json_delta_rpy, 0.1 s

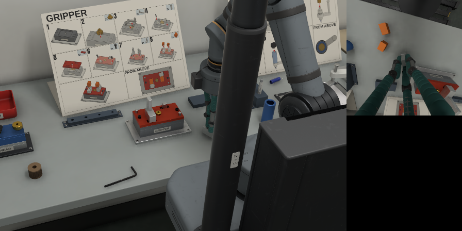R 409 -59 40, 0 0 -100, -83 56 0, 13. Base. Camera -575 488 951, 72 -31 -62, -36 -93 5

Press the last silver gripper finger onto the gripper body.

{"arm": {"position": {"x": 5.2, "y": 6.1, "z": 16.3}, "rotation": {"roll": 0.0, "pitch": 0.0, "yaw": -1.4}, "grip": 0.05}}
